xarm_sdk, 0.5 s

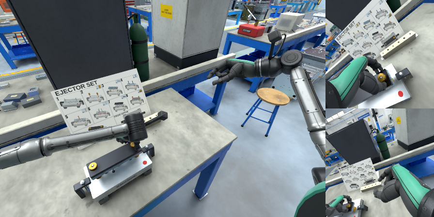R 517 -328 365, 6 84 -55, 100 -8 0, 16, tips 15 25 124, 15 68 125, 6 44 74, -10 40 66, -22 39 60. L 473 -5 145, 0 -2 -100, -94 -35 1, 34, tips 15 -22 124, 24 -72 126, 6 -69 124, -10 -40 66, -21 -39 60. Base. Head -15 39. Camera 93 -21 637, 73 -20 -65, -26 -97 1
right.set_servo_cartesian([516.9, -328.1, 364.8, -179.7, -56.9, 85.4])
right.set_gripper_position(139)
right.move_thumb(14.8, 25.4, 124.0)
right.move_index(15.1, 68.2, 125.1)
right.move_middle(6.4, 43.9, 74.0)
right.move_ring(-9.7, 40.0, 65.8)
right.move_little(-21.6, 38.8, 59.6)
left.set_servo_cartesian([472.8, -4.9, 145.3, 179.4, -0.9, -69.3])
left.set_gripper_position(305)
left.move_thumb(15.1, -21.6, 124.3)
left.move_index(23.9, -72.5, 125.8)
left.move_middle(5.8, -69.5, 124.0)
left.move_ring(-9.6, -40.1, 65.6)
left.move_little(-21.2, -38.9, 59.5)
base.move(0.0, 0.0, 0.0)
head.move(-15.0, 39.1)

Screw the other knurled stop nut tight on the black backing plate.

right.set_servo_cartesian([516.9, -329.5, 364.5, -179.7, -57.0, 85.3])
right.set_gripper_position(137)
right.move_thumb(14.7, 25.5, 124.0)
right.move_index(14.5, 68.6, 124.8)
right.move_middle(6.3, 44.0, 74.3)
right.move_ring(-9.8, 40.2, 65.4)
right.move_little(-21.2, 39.3, 59.2)
left.set_servo_cartesian([470.6, -5.4, 145.3, 179.6, -0.1, -40.4])
left.set_gripper_position(315)
left.move_index(23.8, -72.4, 125.8)
left.move_middle(5.8, -72.5, 125.0)
left.move_ring(-9.6, -40.2, 66.4)
left.move_little(-20.9, -38.9, 59.6)
base.move(0.0, -0.2, 0.0)
head.move(-14.9, 39.0)
